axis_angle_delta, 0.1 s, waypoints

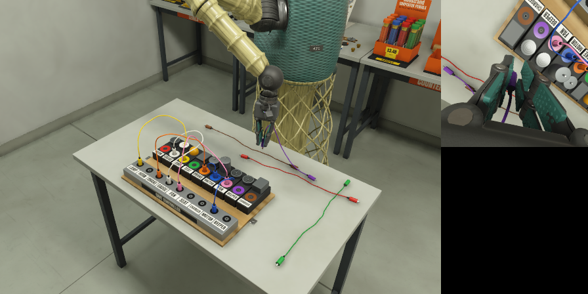R 648 -312 229, 15 -8 -99, -41 -91 1, 14. Base. Camera 1741 -566 1034, -80 7 -60, 9 100 -1

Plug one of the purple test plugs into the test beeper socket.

position: 9.6 -9.1 -1.9; rotation: 0.36 0.89 0.27 20.5; gripper: 0.0
base: 0.0 0.0 0.0
